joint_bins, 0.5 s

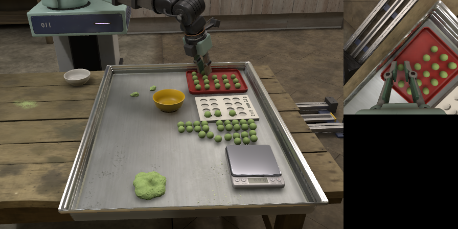R joints -49 84 58 50 21 -83 -89, 364 484 31, -25 25 -93, 71 71 0, 17. Torso joints 253. Camera 1375 340 494, -85 3 -53, 4 100 -2

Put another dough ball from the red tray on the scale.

146 140 159 159 127 97 83 41 128
